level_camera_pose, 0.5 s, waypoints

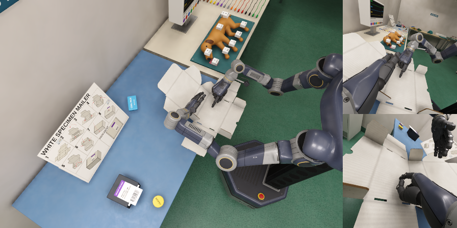R 292 1117 720, -5 100 -5, -75 -7 -66, 0, tips 33 78 95, 29 110 121, 5 40 64, -10 38 58, -22 37 55. L 178 981 561, 79 62 1, -2 5 -100, 29, tips 56 -104 74, 27 -143 97, 4 -152 103, -18 -144 98, -40 -122 87. Base. Camera 1923, 0 88 48, 100 0 0
R573779430495600495425493434000t500500500i500500500m500500500r500500500l500500500 L545745390579562501498505400029t500500500i500500500m500500500r500500500l500500500 B500500500

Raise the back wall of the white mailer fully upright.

R573782430499600498425498434000i497485504r500501500 L545763391577564501497506400030m500498499r500500499
